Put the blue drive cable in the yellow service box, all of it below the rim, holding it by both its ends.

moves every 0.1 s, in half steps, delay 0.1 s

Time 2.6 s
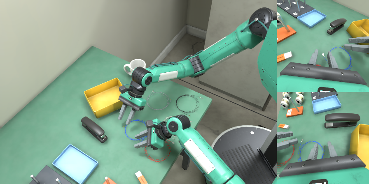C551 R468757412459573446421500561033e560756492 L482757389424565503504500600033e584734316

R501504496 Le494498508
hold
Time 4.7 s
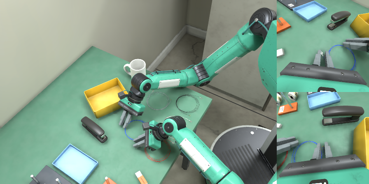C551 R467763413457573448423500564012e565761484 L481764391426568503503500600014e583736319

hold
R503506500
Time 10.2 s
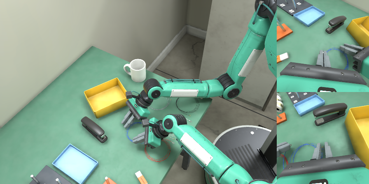C551 R468763414438569462448500585002e592749455 L481757391427568505507500600001e583711317

hold
R501502501501498499500 L501498501
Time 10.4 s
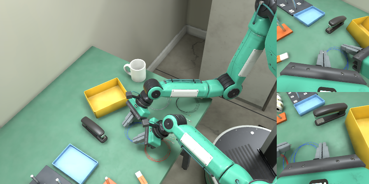C551 R468763414438569463448500585002e592749455 L481757391427568505507500600001e583711317

R501488501501494499500 L501490501500504500500
R501468501500490500500e469492514 L501482501500508500500
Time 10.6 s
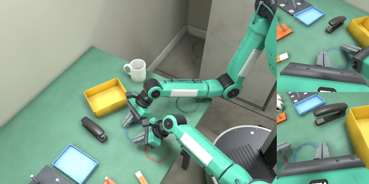C551 R468762414439570462446500584002e591749455 L481756391427568506508500600001e583710316

R501446499500484500500 L503474500500512500500
R503444500500484500500 L506474500500512500500
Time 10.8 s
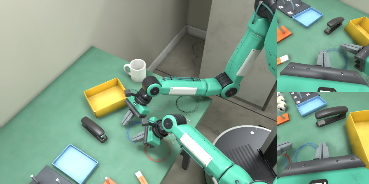C551 R468757414441570459442499581002e588748457 L481754391427568509513500599001e582709314

R501454499500488500500 L504478501500510500500
R503472500500492500500 L501486501
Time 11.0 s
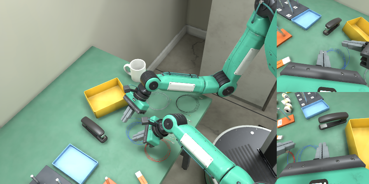C551 R468752414443570456438499579002e585747458 L481751391427568512516500599001e582707313

L503494500500502500500
R501498501 L503500500
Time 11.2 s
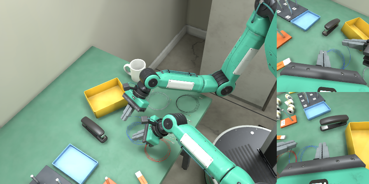C551 R468750414444570455437499577002e585747458 L481750391428568513517500599001e582706312

hold
hold
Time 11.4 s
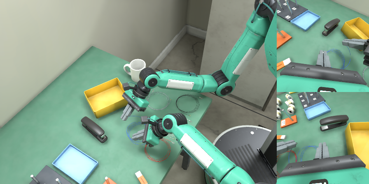C551 R468750414444570455437499577002e585747458 L481751391428568513517500599001e582707312

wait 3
R503492500 L503492500
R503482500 L503482500
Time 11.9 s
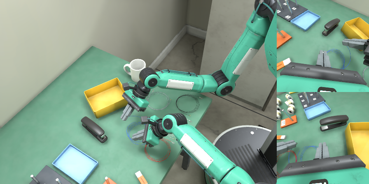C551 R468750414444570455437499577002e584747458 L481750391428568513517500599001e582706312

R503468500500498500500 L503468500500502503500
R503456500500496500500e469486503 L503456500
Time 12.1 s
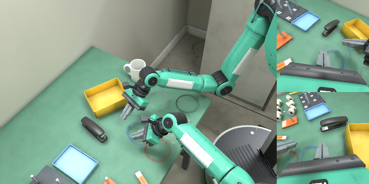C551 R468747414444570455436500577002e583746458 L481747391427567513518500598001e582705311

R501440501500496500500e460482503 L503440500501502501500
R501426501500494500500e455478497 L503426503501504501500
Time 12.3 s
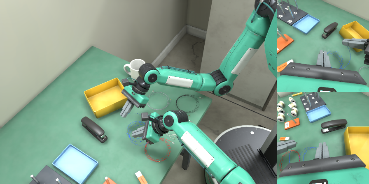C551 R468740414445570454435499576002e580745458 L481741391427567514518499598001e581702310

R500414503500494500500e446472494 L501416504500506503500
R496406504500492500500e439466493 L499406507500504503500
